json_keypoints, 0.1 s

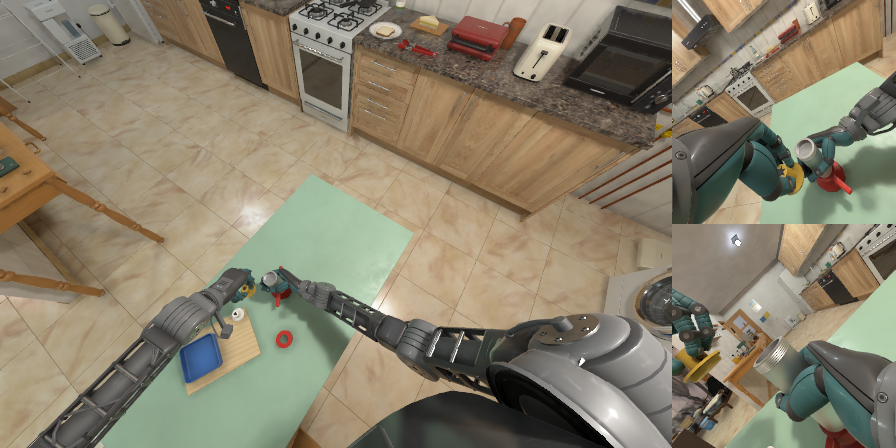R 479 112 920, 19 96 -20, 98 -19 0, 0, tips 16 41 121, 22 59 122, 4 49 122, -13 57 119. L 457 137 1049, 1 1 -100, -68 74 0, 14, tips 15 -31 124, 24 -56 125, 6 -64 125, -10 -42 56. Base. Camera 214 -32 1741, 38 -23 -90, -51 -86 0
{"right": {"points": [456.7, -3.8, 943.5, 469.3, 113.6, 919.7, 488.9, 109.8, 919.7], "thumb": [16.1, 41.4, 120.9], "index": [21.5, 59.3, 121.6], "middle": [4.3, 49.4, 122.4], "ring": [-12.7, 56.9, 118.6]}, "left": {"points": [455.8, 136.3, 1169.2, 445.8, 149.7, 1049.1, 468.6, 124.8, 1049.2], "thumb": [15.4, -30.9, 123.8], "index": [24.2, -56.1, 125.1], "middle": [6.4, -63.5, 124.6], "ring": [-9.9, -42.5, 55.7]}, "base": [0.0, 0.0, 0.000]}

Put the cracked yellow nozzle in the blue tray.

{"right": {"points": [456.8, -3.3, 944.1, 469.4, 114.0, 919.8, 489.0, 110.2, 919.7], "thumb": [18.0, 62.9, 111.2], "index": [21.2, 52.3, 119.8], "middle": [4.9, 45.1, 120.5], "ring": [-11.9, 55.2, 118.1]}, "left": {"points": [443.4, 189.9, 1159.2, 436.7, 197.3, 1039.2, 452.7, 184.7, 1039.2], "thumb": [16.5, -39.0, 121.7], "index": [22.8, -51.2, 123.4], "middle": [6.2, -60.1, 123.5], "ring": [-9.8, -42.5, 55.7]}, "base": [0.1, 0.0, 0.000]}
